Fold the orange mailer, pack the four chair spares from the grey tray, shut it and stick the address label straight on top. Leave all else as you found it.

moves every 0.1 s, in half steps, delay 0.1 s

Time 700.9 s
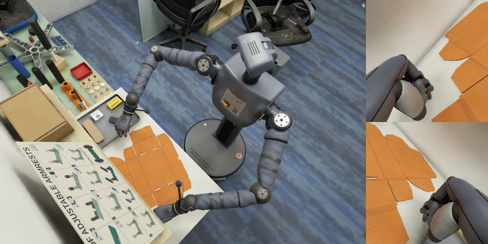C563 R439809381489595471465469411000t521544581i518548624m506544574r490540566l478539560e482753488 L491809275470595490590531530000t521456580i517452625m506456575r490460566l478461560e605753293

R504530500 L506530499
R510554499 L510556499e501524510
R510556497500498500500 L510558499e497524510
R506544499 L506544499
R504524500 L502522500500498500500
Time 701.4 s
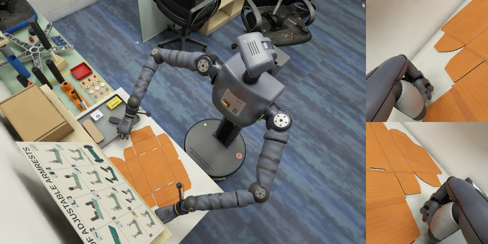C563 R441820380489595471466469411000t521544581i518547624m506544574r490540566l478539560e483757486 L493820275470595490590531530000t521456580i517452625m506457575r490460566l478461560e605758295

Ri499501500
L500516500
hold
Ri500502501 L504514502i500501500
R506510503 L519510508
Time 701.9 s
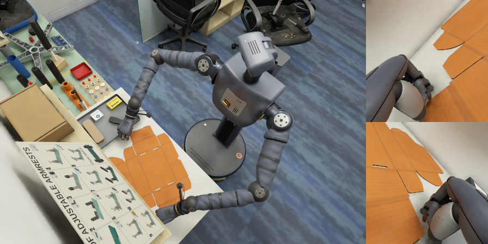C563 R441820380488595470466468412000t521544581i517547624m506544574r490540566l478539560e483758486 L493820275469595490589532531000t521456580i517451625m506456575r490460566l478461560e605759296

R513508507 L538506518
R521506508 L555502525
R527504509i500498499 L563502528i501503499
R529502511i500497499 L567502531i500503499
R527502511i500497499 L568502533
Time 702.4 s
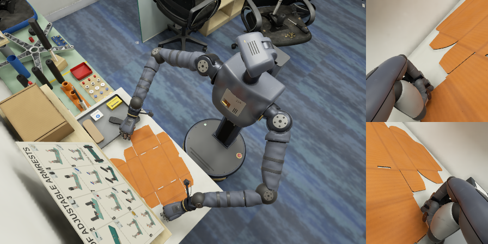C563 R445820382488595471466469411000t521544581i517549625m506544574r490540566l478539560e485757489 L505820281470595490590532531000t521456580i517452624m506457575r490460566l478461560e621763294

R527502511 L570502535e568500497
R529502509 L570502535
R533502509 L568502535
R533502509 L568502535
R531502509 L568502535i500501500
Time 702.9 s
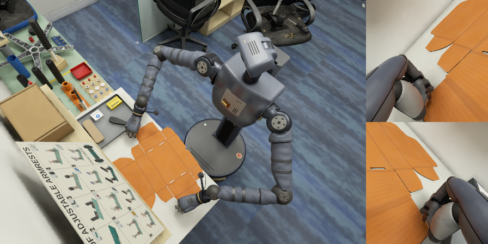C563 R453820385489595471466469411000t521544581i517547624m506544574r490540566l478539560e488757494 L524820291470595490590532531000t521456580i517453624m506456575r490460566l478461560e640763295

R531502509 L568502535
R531502507 L564502536
R529502507 L558502532
R527502505 L551502529
R520500504i500501500 L543502524
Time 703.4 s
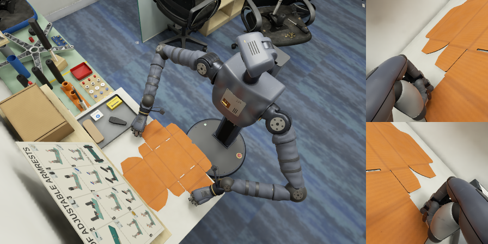C563 R461820387489595471466469411000t521544581i517547624m506544574r490540566l478539560e491758497 L540820300470595490590532531000t521456580i517452625m506456575r490460566l478461560e655762298

R512500503 L523502514
L509502505
hold
hold
R492476501500488500500i499503501 L501488534496494504500e501512506
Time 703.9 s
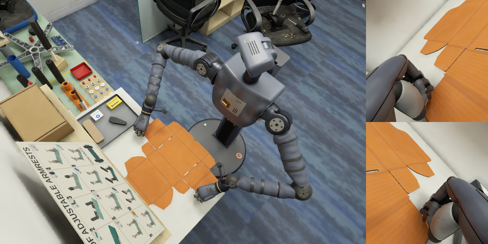C563 R463820387489595471466469411000t521544581i518546624m506544574r490540566l478539560e491758498 L545820302470595490590531531000t521456580i517451625m506456575r490460566l478461560e658761299

R482452504500478500500 L503476566493488509500i500503499
R477452506502478500500 L501476570493486511500i500501500
R479466508502480500500i500501500 L500486560495486511500i500499500
R481472506500482500500 L500492556495488511500
R476474504502480500500 L500494564493488511500
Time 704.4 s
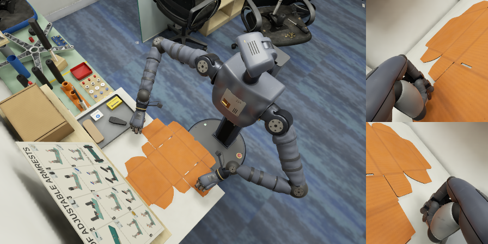C563 R459810388494595471482470406000t521544581i517546624m506544574r490540566l478539560e485743497 L545815317464592482583540539000t521456580i518454624m506457575r490460566l478461560e657772305

R470472503502472500500i500502501 L502494584491484513500
R464474498500466500500i500502501 L502492600489480515500i500498501e467588570
R455488490500464500500e482534462 L500492604490478517500e460590582
R450508483500462500500 L500496604490478517500e463584594
R445524477502464500500 L504504602491482513500e468572602
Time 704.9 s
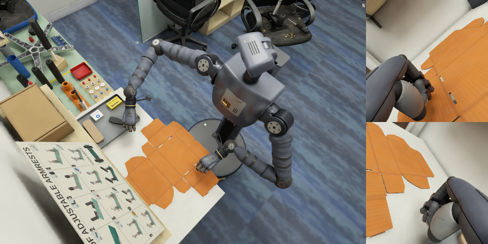C563 R449805388502596471509471405000t521544581i518547624m506544574r490540566l478539560e481750488 L545813342456584467569555548000t521456580i518453624m506456575r490460566l478461560e648795325

R441532474502464500500 L506512598491484511500e474558597
R439534472502464500500 L505522592493488511500e479544587
R451530477502470500500 L504526578495492509500e485530572
R477516488 L503528552496494504500e491518549
L503530530498496502500e495508527
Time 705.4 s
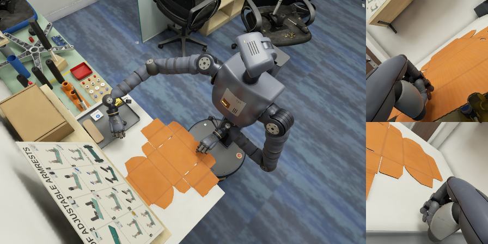C563 R435813381512596474538471412000t521544581i518547624m506544574r490540566l478539560e475760463 L546818366453577457557564552000t521456580i518453624m506456575r490460566l478461560e643806347

R500500504502500502500 L501530512
L498530500
L495532494i499501500
L495526494
L498514496
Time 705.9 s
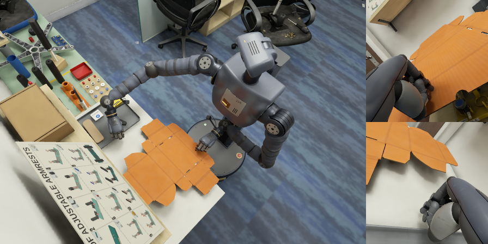C563 R435813381511596475538473412000t521544581i518547624m506544574r490540566l478539560e475760463 L546826368453576456556564552000t521456580i517452624m506456575r490460566l478461560e643806348

hold
Li500501500
hold
Rt501501500i499503501
Rt511511505i498525504m500500512r500500504
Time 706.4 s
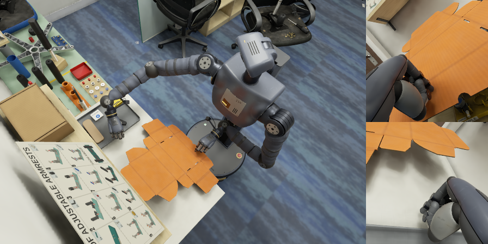C563 R435813381511596475538473412000t521544581i518548625m506544574r490540566l478539560e475760463 L546827368453577456556564552000t521456580i517453624m506457575r490460566l478461560e643806348

Rt524526508i500558499m498520541r499504526l500499511 Li500499500
Rt530538504i503581480m497570548r496539552l494515536
Rt525542493i510572467m499602516r494592535l483556540 Li499498501
Rt512535484i509539473m501582489r494595504l481577516 Li499498501
Rt502522484i507514486l487563491
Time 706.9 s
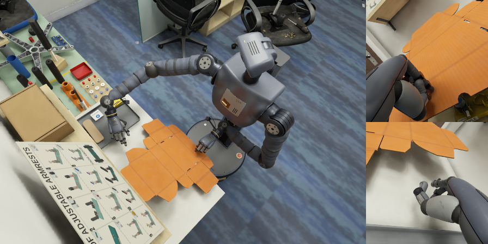C563 R435813381511596475538473412029t558588586i522636605m504628621r485605621l466573605e475760463 L545826368453577456556564552000t521456580i517453624m506456575r490460566l478461560e643806348

Rt498510492m500510491r499518487l498529485 Li499498501
Rt496504498m500507493r499508492l501511490
R507512493497500494500t498501500l501506494
R524540479494496481500
R543560464491494471500r500501499l500501499 Li500499500
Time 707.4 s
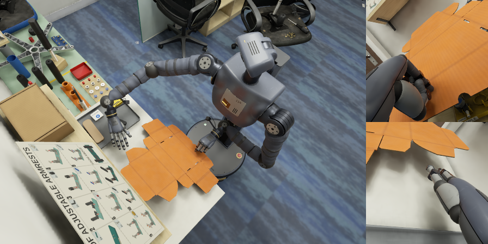C563 R436815380515595473537470412029t555604574i527643597m504654602r482644598l460623585e476763459 L546826368453577456556564552000t521456580i517452624m506456575r490460566l478461560e643806348

R552560453491496471500
R557550448493496473500 Li499500500
R565536443496496476500
R568526435498498482500
R569516431499500488500e514520482 Li499500500
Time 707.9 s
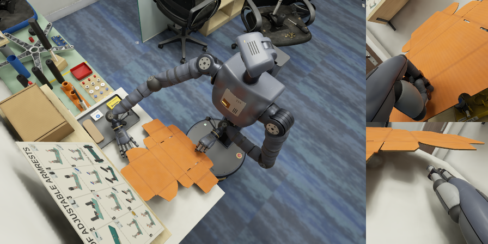C563 R453828366540586469531455416030t556604574i527643597m504654602r482645597l460623585e481773444 L546826368453577456556564552000t521456580i517453624m506457575r490460566l478461560e643806348

R571508429499500494500 L500494502i500499500
R571504429 L501478508
R560500440 L497464512
R531498469 L487458511500502500500i499496501e482504506
L468456505500506500500i500500501e470504497
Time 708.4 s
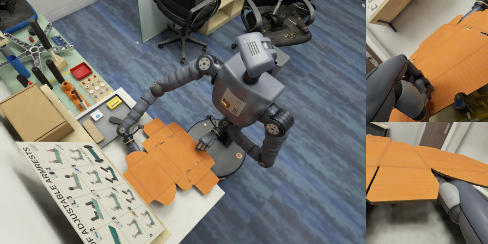C563 R471830348543585469530454416030t556604574i527643597m504654602r482645597l460623585e484777441 L545821369453577456556564552000t521456580i517452624m506456575r490460566l478461560e641807349

R498500500 L445458497500512500500e457502488
L425466489500516500500e446500481
L410478485500518502500e439496476
L408494483500516502500e439494476
L418508486500514500500i500502500e446492481
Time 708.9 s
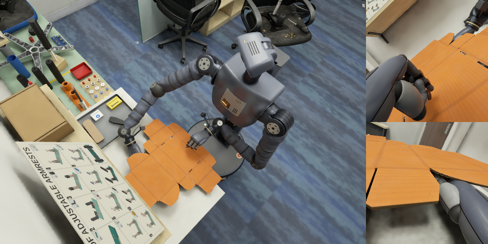C563 R471830348543585469530454416030t556604574i527643597m504654602r482645597l460623585e484777441 L526812368448576462562565545000t521456580i517452624m506457575r490460566l478461560e626806345

L435520488500510500500
L457532492502506500500i500501500
R506494501500496496500 L478538496i500499500
R520484504501484490500 L490534497
R531472509502476484500t499500500 L496536498
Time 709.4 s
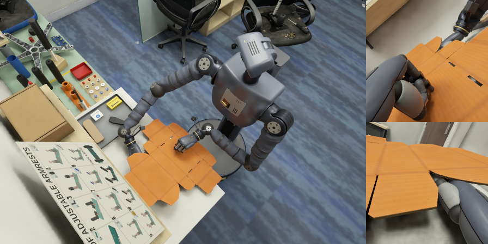C563 R472829348546584470531453417029t554604574i527643597m504654602r482645597l460623585e484776439 L513818366445576466564565541000t521456580i517453624m506456575r490460566l478461560e620805344

R534468517506478477500t501500500
R533468525511482473500t504500499
R531468529515488472500 L498518496
R531470531519492472500t506499498
R527476531523492470500t508498498e493492513
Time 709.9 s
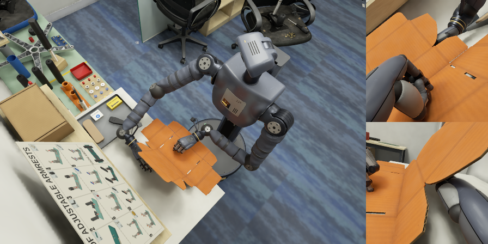C563 R482820355567573486533454418029t552605575i527643597m504654602r482645597l460623585e483775440 L512820366445576466564565541000t521456580i517450625m506456575r490460566l478461560e621806344

R523478530523494472500t508498498 Li500503499
R523480528523496474500t505499499
R523482530523496474500t505498499 Li501503499
R523482530525496473500t506498500 Li501504499
R523482530528496477500
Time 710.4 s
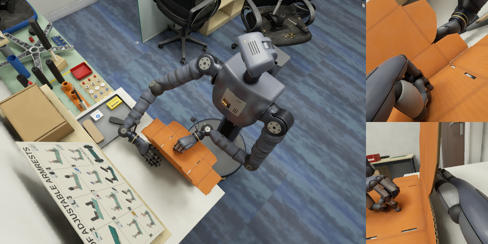C563 R490813364585553505526466410029t554605573i527643597m504654602r482645597l460623585e482775444 L512820366444576466564565541000t521456580i517450625m506456575r490460566l478461560e621806344

R523482530528494479500t505498501 Li501505498
R523482532525494485500 Li500504498
R525488534518492496500
R525496534509488505500t503498501 Li501505498
R523506530498488516500t502499501e491484533
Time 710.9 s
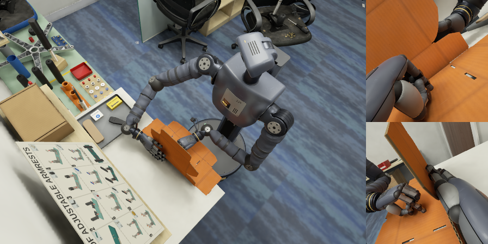C563 R497808374589540521529484406030t558603574i527643597m504654602r482645597l460623585e481773452 L512820366444576466564565541000t521456580i517450625m506456575r490460566l478461560e620806344

R521514526488490523500t500499501 Li501507498
R519520524481494526500
R518524520477496528500 Li502510496
R516526518477496528500t496501501 Li502509496
R514524515480498524500t499500501
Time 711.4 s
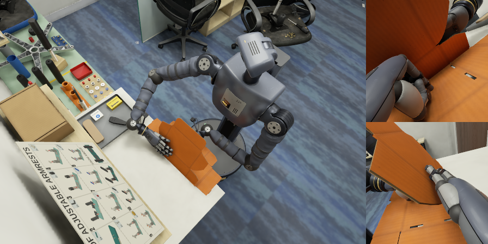C563 R502814380576562519539479411031t558603574i527644597m504654602r482645597l460623585e481771463 L512820365444576466564565541000t521456580i518452625m506456575r490460566l478461560e620806344

R507512507489500513500t499500500m500501499 Li501510496
R496500498498500500500m500501499 Li501509496
R478490486507500485500t501500500m500499500 L500518498500500496500i502511496
R461482472508504479500t503499500m500500499 Li502512495
R446486463500506482500t501500500m500499501
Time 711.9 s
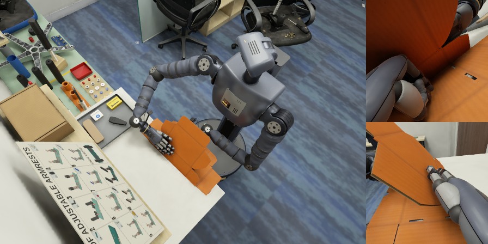C563 R501814380576564516539476411030t556604574i527644597m504654602r482645597l460623585e481772461 L512820365444576466564565541000t521456580i518453624m506457575r490460566l478461560e620806344

R436496464491506493500t499500501 Li501510495
R426506465481508506500e495498450
R423516472475508515500e494492456
R424520484476508521500t501499500 Li502509496
R425520491476508524500 L502516500
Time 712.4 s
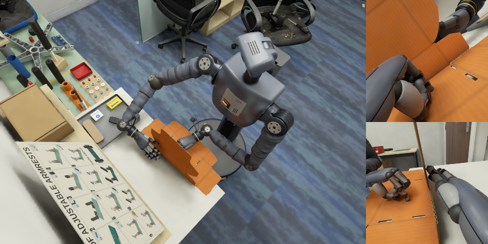C563 R482815370575566501533463413030t555604575i527643597m504653602r482645597l460623585e480771448 L512820365444576466564565541000t521456580i517453624m506457575r490460566l478461560e620806344

R426518499477508526500t501500500 L502504498
R429516509481508526500t500501500 L510488499500504498500e505496487
R430510525484508526500 L535470505496508504500i501511495e527492473
R430502541488508525500 L565460510493514513500i500503499e556490462
R433494555492508525500 L590472515492520519500i498493503e586482453
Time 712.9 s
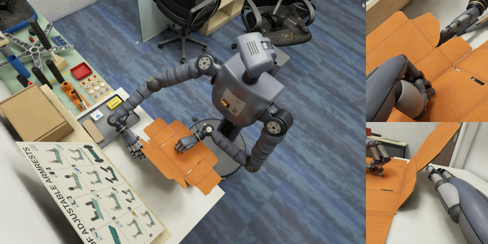C563 R461820373557580482537456418030t556604575i527643597m504653602r482645597l460623585e478769448 L517815366442574467564567537000t521456580i519463620m506457575r490460566l478461560e627804338

R440486564496508524500t501500500 L602486518492524521500e599472450
R457476569498506524500t501500500 L606494517492524521500i499493503e601462450
R480464564499504526500 L600500518490524523500i499495502e588458455
R510448559501502530500t501500500 L589508523491522527500e569462465
R532436557501502530500t499500500 L575518525493522529500e546470475
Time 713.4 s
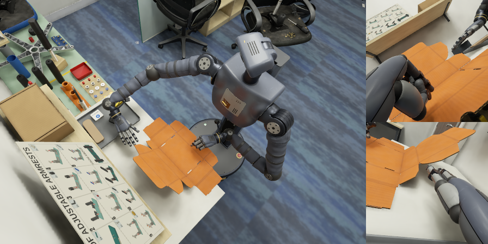C563 R449813390534591477542463417030t556604574i527643597m504653602r482645597l460623585e478760472 L543812371422558476555582517000t521456580i517453624m506457575r490460566l478461560e651795326

R544430556501502532500t500500499 L561526528495522529500e522482484
R545438546501500528500t499500500 L553532531495520531500
R529464525499500514500t499501500 L549534531495520533500
Rt498501501 L543530526495518529500
R500502498 L522518514497510514500
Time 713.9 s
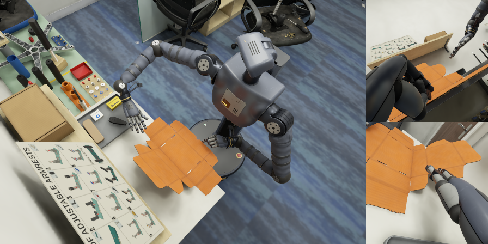C563 R457799401512597478548474416030t556604574i527643597m504653602r482645597l460623585e482746492 L559818380406531491531595504000t521456580i517454624m506457575r490460566l478461560e653793325

Rt501500500 L504506504498504504500
hold
hold
Rt498500501
Rt507493506i498494507m500496503r500499501
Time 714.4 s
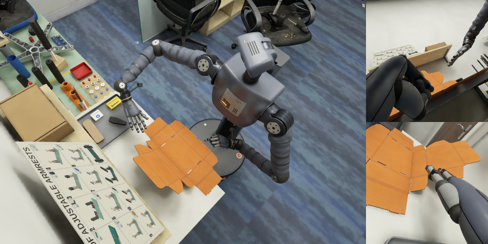C563 R457800401513597477548474416030t557603574i527643597m504653602r482645597l460623585e482747492 L560819381404527493527596501000t521456580i517454624m506457575r490460566l478461560e652793325

Rt521465522i497484515m500484513r502492508l501498502
Rt511435539i495470523m500468519r503483515l504496505
Rt476413543i496470519m500467517r504477517l508490511
Rt445418527m500471509r503474515l510484514
Rt452447510i499490505m500484504r502481509
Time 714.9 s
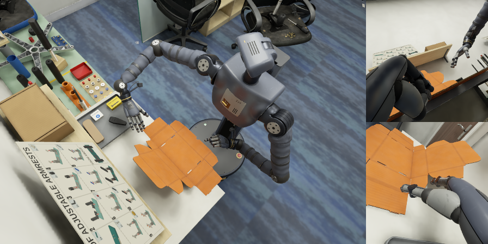C563 R457800401513597477548474416073t559527621i522611622m504618623r486624615l466616594e482747492 L560819381404527493527596502000t521456580i517454624m506457575r490460566l478461560e652793325

Rt469474498r501487505l504492506
Ri500499501
Rt494497499
hold
R511500493502498502500t499499500
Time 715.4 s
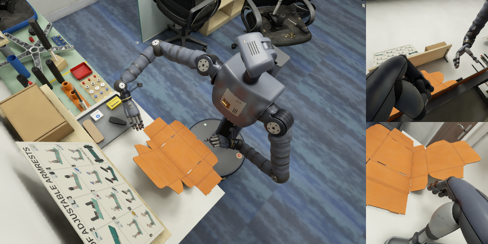C563 R457800401513597477548474416096t516488623i521605624m504607625r487607622l472604602e482747492 L560819381404527493527596502000t521456580i517454624m506457575r490460566l478461560e652793325

R544504474504496504500
R572506457509496505500
R584506451511496507500
R585506449509496507500
R586508451509496505500e489512475
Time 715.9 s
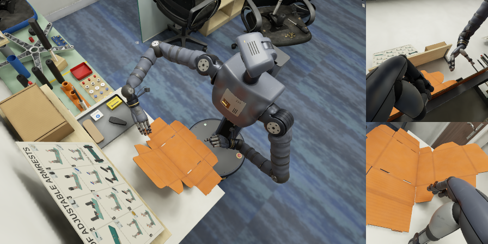C563 R472801392509598485552482416096t515488623i521605625m504607625r487607622l472605602e481749490 L560819381404527493527596502000t521456580i517454624m506457575r490460566l478461560e652793325

R584506451509496505500
R581508450509496505500
R581514450509496505500
R577522448509496505500
R571528447509498505500 L498508500500500504500
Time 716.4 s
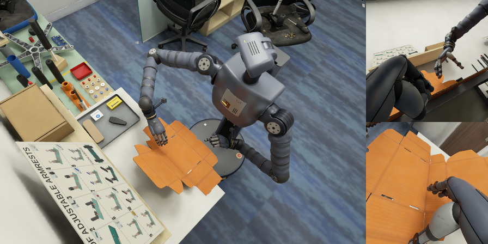C563 R495804379504600493556492417096t515488623i521605625m504607625r487607622l472605602e478757477 L560819381404527493527596502000t521456580i517454624m506457575r490460566l478461560e652793325

R565536447507500505500 L494538503499498514500
R555540452507500505500 L492554503498498518500
R543542466 L494534503499500512500
R528542477502500502500
R513542489
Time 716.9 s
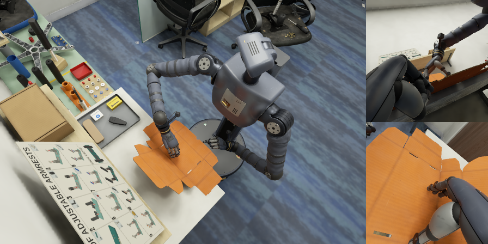C563 R510815367500600500557500418096t515488623i521605625m504607625r487607622l472605602e479767462 L559827381402517493517599501000t521456580i517454624m506457575r490460566l478461560e647798330

R504534498 L494498497
R500520502 L474490484500500498500
L459478476501500494500
L466462477501500488500
R500514502m500500501 L474450481502500482500i500498501
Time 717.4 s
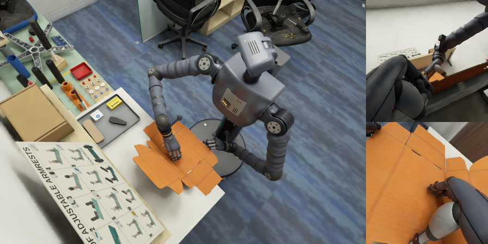C563 R511819365500600497556498417096t515488623i521605625m503607624r487607622l472605602e480769462 L554824378402521493521598502000t521456580i518455623m506457575r490460566l478461559e647796326

L474442479502500476500i500498501
L472442477503500470500i499494502
Rm503499501 L467448473503500466500i499494502
Rm504498502 L463458470502500464500i498492503e509472469
Rt502501501 L460468464502500464500i498492503e497476470
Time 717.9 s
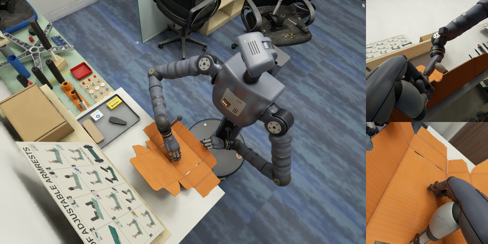C563 R511819365500600497556498417096t514487623i521605625m501608624r487607622l472605602e480769462 L548811373412547493546589504000t521457580i518457623m506457575r490460566l478461560e652788318

Rt503501501m505497502 L460476462502500464500e485480469
L458488460502500462500e471482469
Rt503500500 L456498458502500462500i498491503e456480464
Rm504496501 L454510458502500462500e444476461
Rm504496501 L460514464503500468500e444476465
